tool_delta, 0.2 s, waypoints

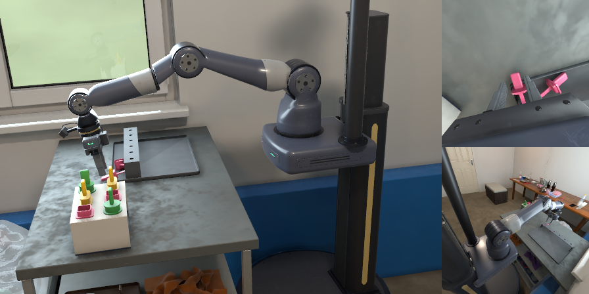R -396 635 1476, 16 99 2, -15 1 99, 39. Base. Camera 683, -2 36 93, 100 4 0

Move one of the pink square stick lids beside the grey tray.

R500500522500498500500
